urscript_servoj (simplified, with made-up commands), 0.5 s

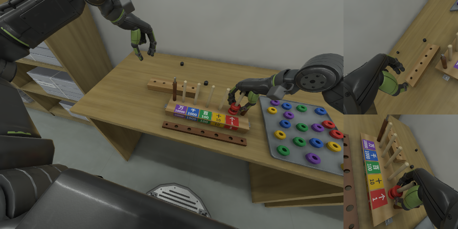R joints 85 51 -73 111 84 -65 12, 477 -127 877, 1 2 -100, 66 75 3, 27, tips 14 25 124, 23 69 125, 6 66 125, -10 43 56, -22 41 51. L joints 114 59 -89 98 95 -72 17, 516 252 1001, 2 -2 -100, -91 42 -3, 32, tips 15 -23 124, 24 -70 125, 6 -71 126, -10 -40 66, -21 -40 59. Torso joints 261. Base. Camera 94 22 1224, 60 18 -78, 29 -96 0
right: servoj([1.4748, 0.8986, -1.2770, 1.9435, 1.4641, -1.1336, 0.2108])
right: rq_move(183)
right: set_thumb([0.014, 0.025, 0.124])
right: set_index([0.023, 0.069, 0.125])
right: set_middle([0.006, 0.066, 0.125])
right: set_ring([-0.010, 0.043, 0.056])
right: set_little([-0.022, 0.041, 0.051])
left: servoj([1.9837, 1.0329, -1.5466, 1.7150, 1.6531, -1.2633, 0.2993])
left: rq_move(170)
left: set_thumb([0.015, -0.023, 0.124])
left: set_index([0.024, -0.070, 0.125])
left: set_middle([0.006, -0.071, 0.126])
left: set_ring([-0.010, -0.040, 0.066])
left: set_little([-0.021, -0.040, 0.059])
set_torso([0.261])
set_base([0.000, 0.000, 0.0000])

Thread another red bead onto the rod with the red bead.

right: servoj([1.4473, 0.9049, -1.2858, 1.9517, 1.4382, -1.1092, 0.2118])
right: rq_move(155)
right: set_thumb([0.014, 0.019, 0.124])
right: set_index([0.024, 0.075, 0.125])
right: set_middle([0.006, 0.072, 0.126])
right: set_ring([-0.010, 0.043, 0.055])
right: set_little([-0.021, 0.041, 0.051])
left: set_index([0.024, -0.071, 0.125])
set_base([0.000, 0.000, 0.0001])
